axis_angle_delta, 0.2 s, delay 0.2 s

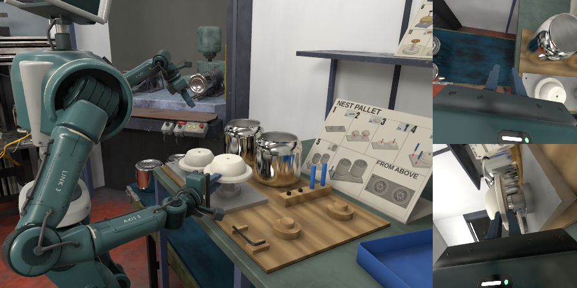R 368 -205 94, 85 53 2, 1 2 -100, 14. L 502 270 218, 52 -6 -85, -11 -99 1, 24. Base. Camera -56 -995 497, 45 84 -31, 88 -47 0

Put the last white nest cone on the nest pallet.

right position: -0.1 0.0 -1.4; rotation: 0.59 -0.81 0.00 1.4; gripper: 0.0
left position: 0.0 0.0 0.0
base: 0.0 0.0 0.0
